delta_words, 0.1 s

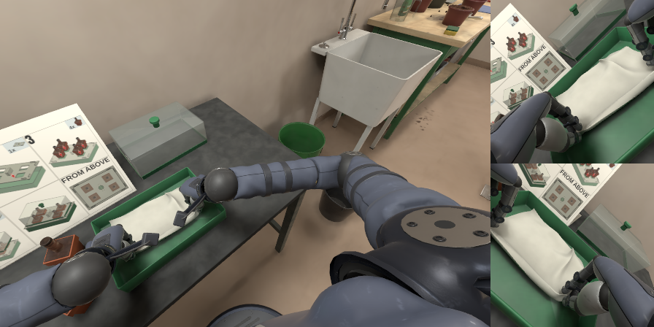R -146 553 312, -4 100 1, -77 -3 64, 0, tips 14 35 126, 25 49 125, 6 48 125, -10 43 56, -22 42 51. L -294 551 184, -1 100 4, 53 4 -85, 0, tips 13 -36 126, 23 -49 125, 7 -49 126, -10 -43 56, -22 -42 51. Base. Head -29 49. Camera 590, 0 75 66, 100 0 0

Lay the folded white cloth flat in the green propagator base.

R right 7 down 10 near 7 tipaway 0t502518495i498495498m499494497r500500500l500500500 L right 7 down 11 near 8t503483495i498507497m499508496r500500500l500500501 B500500500 E501500
